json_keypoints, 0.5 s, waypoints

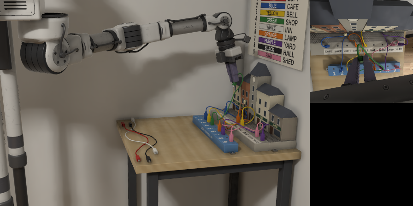R 911 290 212, 25 -8 -97, 22 -97 13, 11. Base. Camera 318 -1146 517, 19 95 -25, 98 -19 0
{"arm": {"points": [880.9, 299.8, 328.2, 907.5, 305.3, 210.3, 914.2, 275.5, 214.4]}, "base": [0.0, 0.0, 0.000]}

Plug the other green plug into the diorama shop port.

{"arm": {"points": [866.0, 382.0, 259.5, 929.8, 391.7, 157.8, 930.9, 371.7, 158.6]}, "base": [0.2, -0.3, 0.000]}
